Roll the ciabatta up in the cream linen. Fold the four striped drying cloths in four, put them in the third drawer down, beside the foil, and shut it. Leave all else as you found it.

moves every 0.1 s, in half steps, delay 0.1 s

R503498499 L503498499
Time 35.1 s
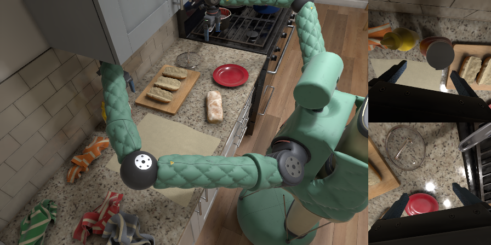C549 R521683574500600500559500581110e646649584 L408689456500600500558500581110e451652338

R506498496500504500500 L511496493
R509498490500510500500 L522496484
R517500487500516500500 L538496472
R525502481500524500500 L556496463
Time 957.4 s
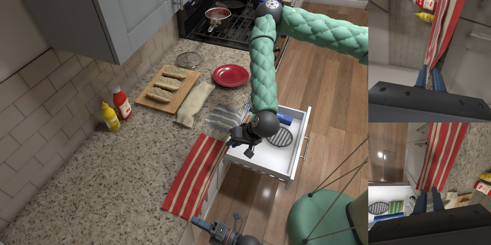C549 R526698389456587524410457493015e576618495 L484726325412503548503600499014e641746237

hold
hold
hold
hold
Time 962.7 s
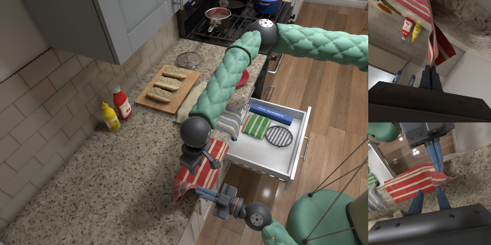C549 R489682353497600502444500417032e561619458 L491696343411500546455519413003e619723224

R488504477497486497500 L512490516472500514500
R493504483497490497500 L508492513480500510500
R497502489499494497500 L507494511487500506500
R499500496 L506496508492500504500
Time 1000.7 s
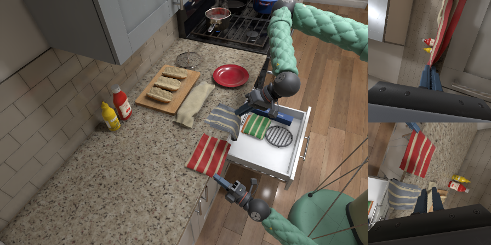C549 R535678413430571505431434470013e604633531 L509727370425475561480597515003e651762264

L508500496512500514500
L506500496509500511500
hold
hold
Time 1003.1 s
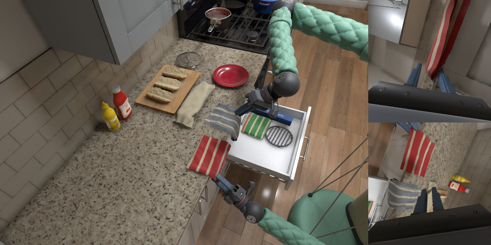C549 R534678413430571505431434470013e604633531 L509729371430458557467591527040e656767275

hold
L499496491
L496494486499498502500
L497494489
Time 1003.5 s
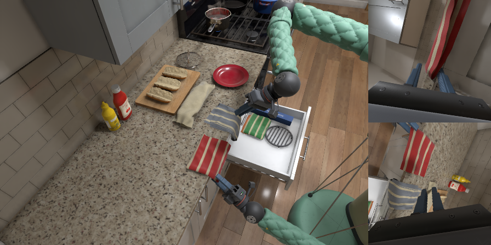C549 R534678413430571505431434470013e604633531 L508729370429458557467591526040e656766275

hold
hold
hold
hold
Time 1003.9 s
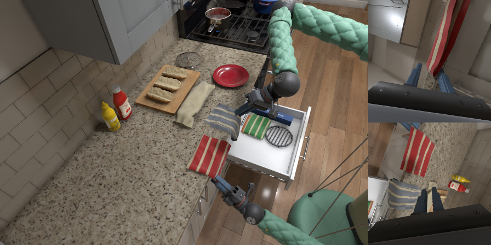C549 R534678413430571505431434470013e604633531 L508729369429458557467591526040e656766275

L498496499497500495478
L496494501494502492500
L496490501495502490500
L496492501495500490500
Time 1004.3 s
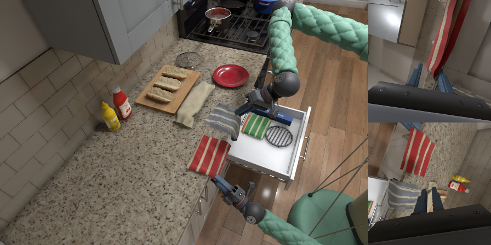C549 R534678413430571505431434470013e604633531 L507728370427464559473593523018e653765271

hold
hold
hold
hold
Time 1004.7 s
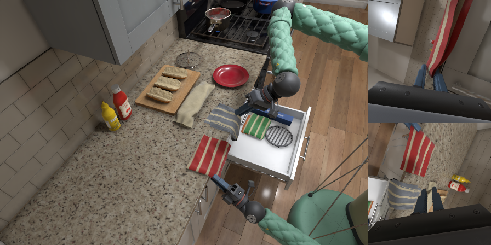C549 R534678413430571505431434470013e604633531 L507728370427466559474594522018e652764270

hold
hold
hold
hold
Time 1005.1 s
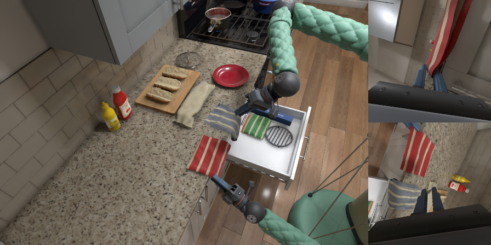C549 R534678413430571505431434470013e604633531 L507728370427466559474594522018e652764270

L503496499
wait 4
L501496498495500496482
L499494497492500491500
L499490497488500486500
L498492499483502480500
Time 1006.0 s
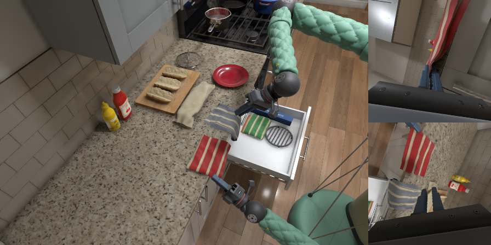C549 R535678413429571505431434470013e604633531 L507727370425474561480596517004e649762264

L496490499482502477500
L498490499482500477500
L500492500485500482500
L502494501489500488500
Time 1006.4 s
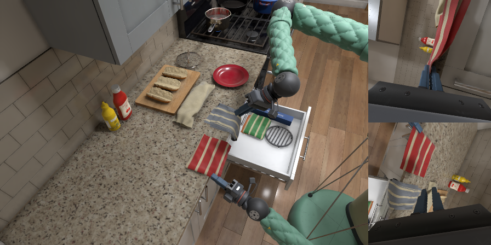C549 R534678413430571505431434470013e604633531 L506726371423491563493600505004e639753251

L503494499
hold
hold
hold
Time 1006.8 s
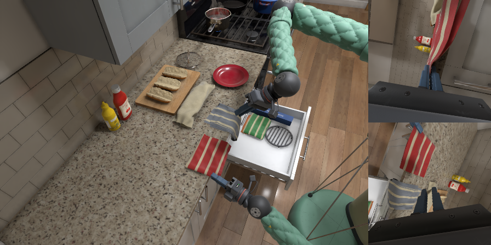C549 R534678413430571505431434470013e604633531 L506725371423496563497600502004e637751249

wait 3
R503494499 L503494499e492496506
R503484499e497490497 L503484499e492488506
R503472499e497476497 L503472499e492474504
R503460497e497468497 L503460499e491460503
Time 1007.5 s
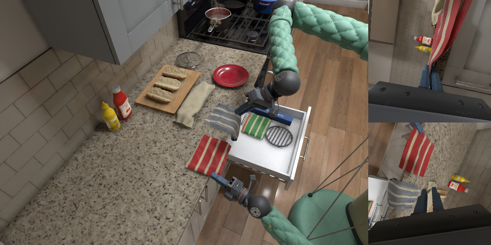C549 R534675413430571505431434470013e605630531 L506723371423496563497600502004e637749249

R503448497e497460497 L503450499e489452501
R503446499e497458497 L503446499e485452500
R503450499e497460497 L501450498e487454500
R503456499e497462497 L501456498e489456503
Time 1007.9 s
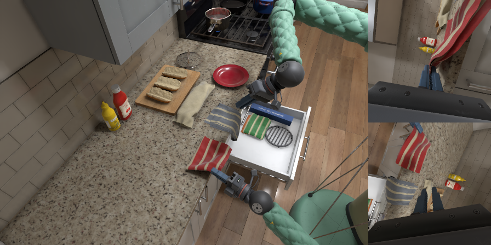C549 R535664413429571505431434470013e605620531 L506712371423496563497600502004e636739249

R503458499e497464497 L503458499e491456503
R503456499e497464497 L503456499e491456503
R503456497e497464497 L503456499e491456503
R503458497e497464497 L503458499e491458503
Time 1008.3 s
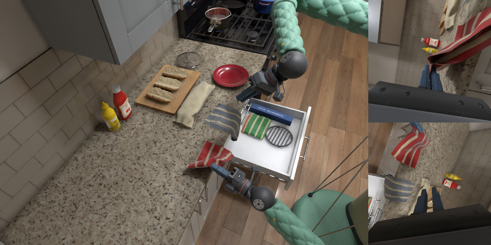C549 R535655413430571505431434470013e605611531 L506703371423496563497600502004e636730249

R503458499e497464497 L503458499e491456503
R503456499e497464497 L503456499e489456501
R503458499e497466497 L503458499e491458503
R503460497e497466497 L503460499e491458503
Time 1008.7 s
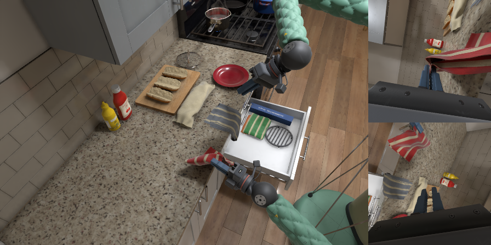C549 R535645413430571505431434470013e605603531 L506693371423496563497600502004e636721249

R501462498e497466497 L501460498e492458504
R501468498e497468497 L501468498e494458504
R503480499e497482497 L503482499e494472504
Le492490504
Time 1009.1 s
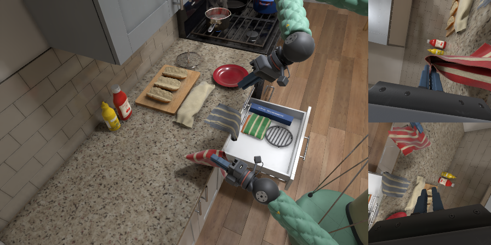C549 R534640413430571505431434470013e605595531 L506688371423496563497600502004e637713249

hold
hold
hold
hold
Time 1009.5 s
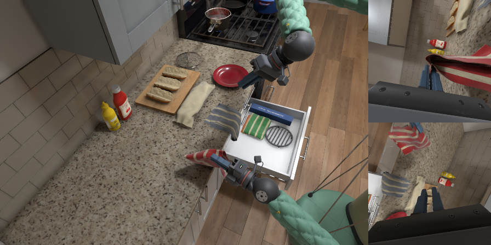C549 R534640413430571505431434470013e605596531 L506688371423496563497600502004e637714249

hold
hold
R503496497
hold
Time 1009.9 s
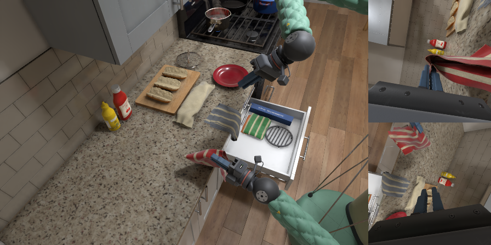C549 R534640413430571505431434470013e605596531 L506688371423496563497600502004e637714249

hold
hold
hold
hold
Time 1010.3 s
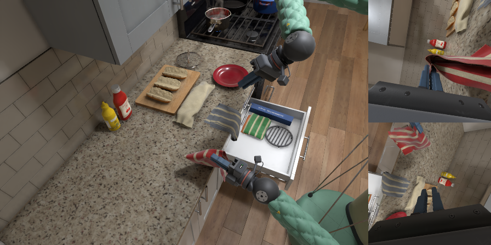C549 R534640413430571505431434470013e604596531 L506688371423496563497600502004e637714249

hold
hold
R504500495495504503540 L500492500496500501500
R506504494490508505540 L497486501493500502500
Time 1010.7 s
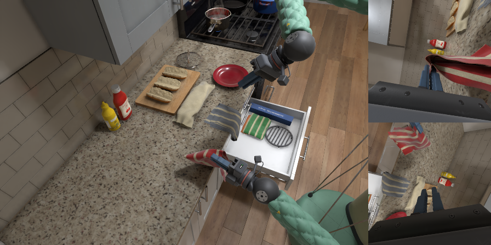C549 R535640413429570505431433472013e604596531 L506688371423497563497600501004e636713249

R507510490484512510540 L495480503488498505500
R509512486479514512526 L494474504485498508500
R509516484475516513500 L494470506482496509500
R509516484474518515500 L491468508480496508500
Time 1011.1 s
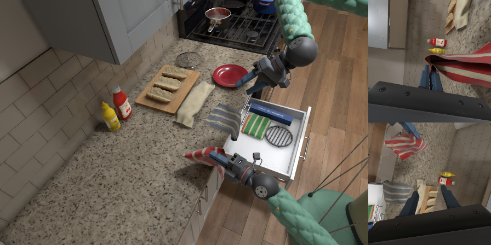C549 R536644410424565502435425489056e604603531 L504683372421499562492599491004e631710247

R509518484474520515500 L491468508480498508500e460478502
R510516482474518515500 L491468508482498509500e460478502
R508516482474518517500 L493470508482496509500
R507518483474518517500 L493466508480496510500
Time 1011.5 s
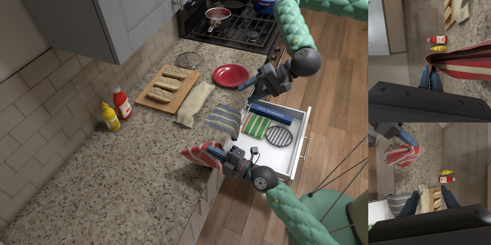C549 R537648407417556502445418514056e603613529 L501677374420502560485596476004e624706247

R507518483474518515500e490544484 L494466511480498508500
R507518483474518515500 L493464510480498508500
R505516485474518515500 L493468508482498509500
R505518485474518515500 L493466508482496511500
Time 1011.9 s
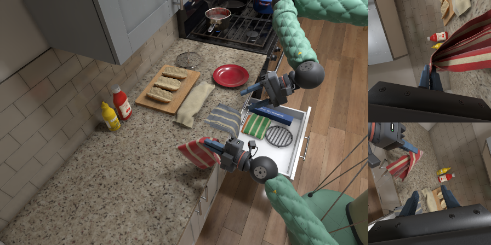C549 R538652404412547503458418538056e601623526 L499670377418505558480591463004e615700246

R505520485474518515500 L495466509480496510500
R505520485474518515500 L495464509480496508500
R505520485472518514500e495550477 L495466509479498508500
R503520484472516516500 L494464511475498511500
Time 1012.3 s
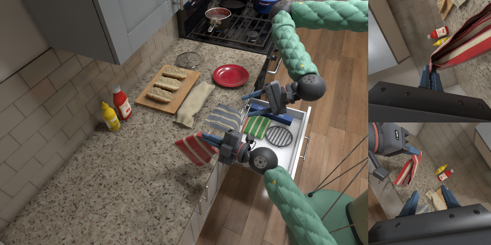C549 R538658401407537508475425561056e600635521 L497662379416509554474581447004e607694246

R500518485472512516500 L494464511474498510500
R501520484472510516500 L494464511471496512500
R501520484472508516500 L496462513469496511500
R501520484470508516500e509548484 L496464513469496511500
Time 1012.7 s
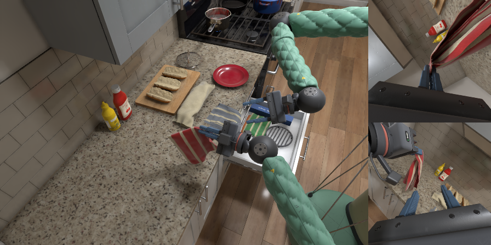C549 R538662398405529508487436576056e602646518 L496656382414512550470567432004e597684245

R501520484469510517500e507548483 L496462513469496511500
R502520482469510517500e507550477 L498462512469496511500
R500520481469510517500e507550477 L498462514469496511500
R499520483472510516500 L498462514469498511500
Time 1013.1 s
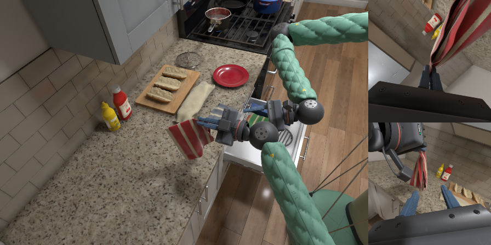C549 R537667394402518509500455589056e604657513 L495649385412515544467547418004e587674247

R499524483472508516500 L498460514469498511500
R497522482471508518500 L498460514472496510500
R499522483471510518500 L499460516472496510500
R497522482470510516500e506544468 L499460516469496511500
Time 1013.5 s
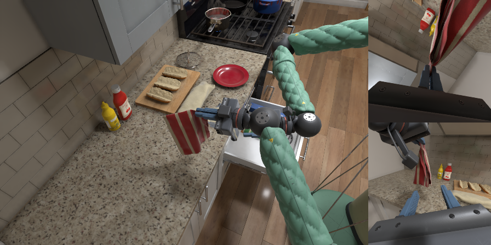C549 R536673390401508514511476597056e606669507 L494641388409517538466525409004e578663250

R497520482472508516500e503538470 L500460515469496511500
R497518484474508515500e505538470 L500464515474498510500
R499516489480506510500 L501470511480498508500
R501510492487504508500 L502478507486498506500
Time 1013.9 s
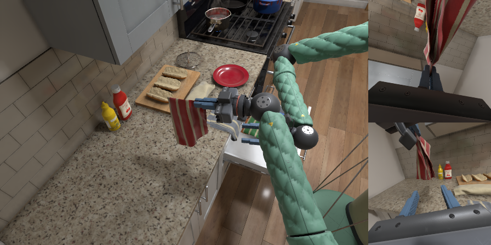C549 R535677387402502518518497598056e608677501 L493634391407517533467504406004e571654254

R502504494494502504500 L503488503
hold
R503496499500500500500 L502496501
hold
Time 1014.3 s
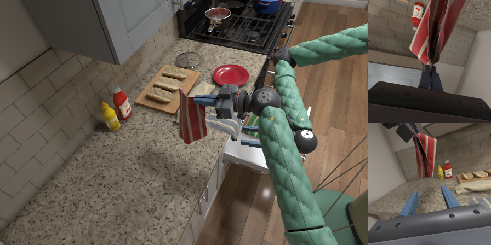C549 R535678387402500519519500598056e608679500 L493633392407517532468500405004e570653255

hold
hold
hold
hold
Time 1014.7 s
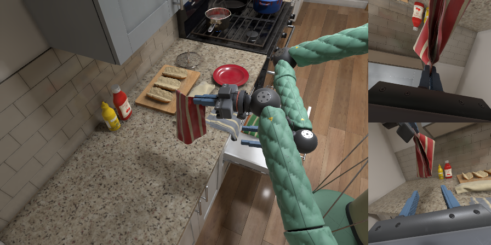C549 R535678387402500519519500598056e608679500 L493633392407517532468501405004e570653255

hold
hold
R502498501
hold
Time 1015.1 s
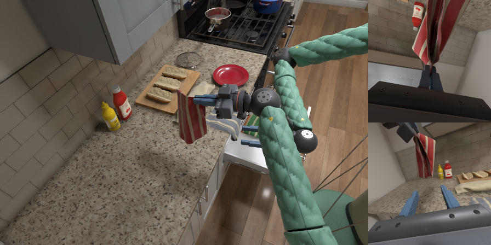C549 R535678387402500519519500598056e608679500 L493633392407517532468501405004e570653255

L504496501
hold
hold
hold
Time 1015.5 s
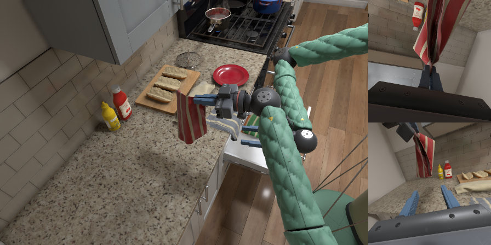C549 R535678387402500519519500598056e608679500 L493633392407517532468501405004e570653255

hold
hold
hold
hold
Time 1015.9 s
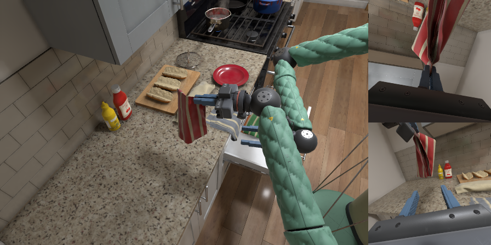C549 R535678387402500519519500598056e608679500 L493633392407517532468501405004e570653255

hold
hold
hold
hold
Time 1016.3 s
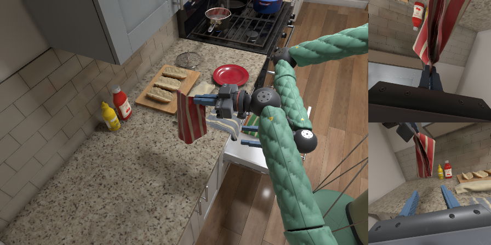C549 R535678387402500519519500598056e608679500 L493633392407517532468501405004e570653255

hold
hold
hold
hold
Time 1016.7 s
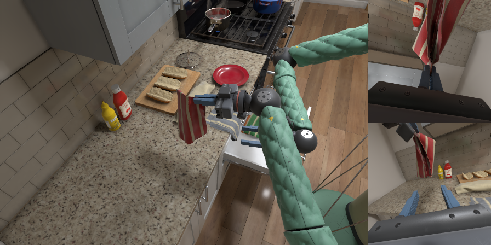C549 R535678387402500519519500598056e608679500 L493633392407517532468501405004e570653255

hold
hold
hold
hold
hold
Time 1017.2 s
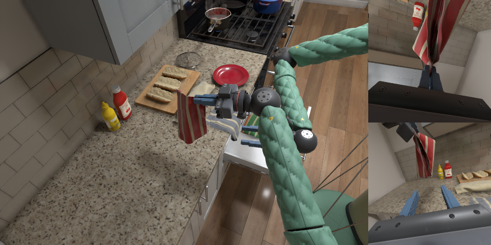C549 R535678387402500519519500598056e608679500 L493633392407517532468501405004e570653255

R497496503500496500494 L502498501498502499500
R490496505500494500500 L501498503498506499500
R480494508500490500500 L501496503499510502500
R472494510500486500500e499470529 L499496502499512502500
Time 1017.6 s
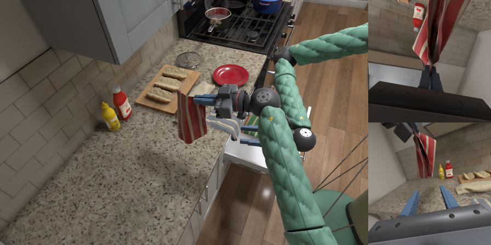C549 R533678388401500516516500599050e609676503 L493633392408518535465500406004e571652254

R467494511500484500500e500464534 L498496506500516500500
R467492512500482500500e502464534 L498498506500518500500
R467492512500482500500e504466535 L499498504500516500500
R467492512500484500500e504468533 L499496504499516502500
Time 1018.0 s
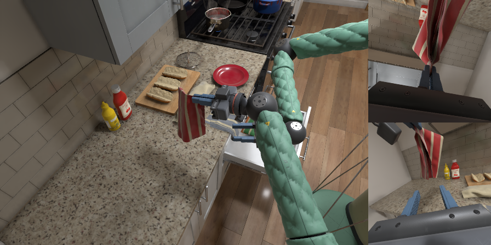C549 R525677391400500504504500600050e610669511 L492633393412518545454500411004e571650249

R469492513500484500500e503468528 L500494506499516502500
R471494512500484500500e504470527 L501496504500516500500
R479494508500488500500e501476517 L500496500500512500500
R486494504500492500500 L500496500500508500500
